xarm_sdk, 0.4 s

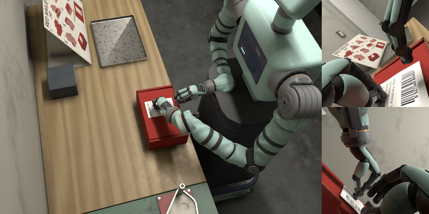R 303 -20 104, 77 1 -64, 64 1 77, 16, tips 12 25 104, 18 54 105, 4 53 105. L 388 -16 88, 18 -39 -91, -38 82 -43, 0, tips 11 -45 100, 17 -36 103, 3 -42 105. Base. Camera 612 659 1216, -18 -50 -85, -97 24 6
right.set_servo_cartesian([303.0, -20.0, 103.7, 129.7, 0.4, 90.8])
right.set_gripper_position(168)
right.move_thumb(12.5, 25.0, 104.2)
right.move_index(18.1, 53.7, 104.8)
right.move_middle(3.5, 53.3, 104.9)
left.set_servo_cartesian([388.4, -15.8, 87.8, -154.8, 0.1, -155.1])
left.set_gripper_position(0)
left.move_thumb(11.0, -44.9, 99.6)
left.move_index(16.8, -36.3, 103.3)
left.move_middle(3.0, -41.8, 104.8)
base.move(0.0, 0.0, 0.0)

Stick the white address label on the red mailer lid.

right.set_servo_cartesian([301.4, -20.0, 103.6, 129.8, 0.4, 90.8])
right.set_gripper_position(167)
right.move_thumb(12.4, 25.2, 104.2)
right.move_index(18.1, 53.8, 104.8)
right.move_middle(3.6, 53.4, 104.8)
left.set_servo_cartesian([389.0, -14.5, 83.3, -155.2, 0.0, -155.0])
left.set_gripper_position(6)
left.move_thumb(9.4, -37.3, 102.2)
left.move_index(20.5, -39.8, 105.0)
left.move_middle(2.4, -41.5, 105.7)
base.move(-0.1, 0.0, 0.0)
